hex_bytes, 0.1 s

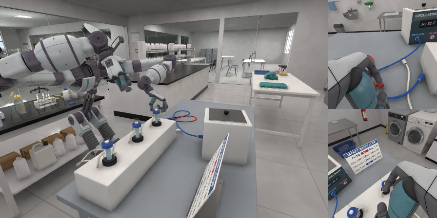R -166 176 808, 45 84 29, 14 26 -96, 19, tips 24 31 133, 25 85 135, 8 54 93. L -46 433 1146, -4 91 -41, -100 -4 2, 12, tips 24 -35 133, 26 -82 135, 8 -54 93. Base. Camera 1360, -1 33 94, 100 2 0

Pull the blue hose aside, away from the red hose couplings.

800800800800800800D788008008008008008008008008007D980C8098207E282BE54800800800800800800800800800800800800
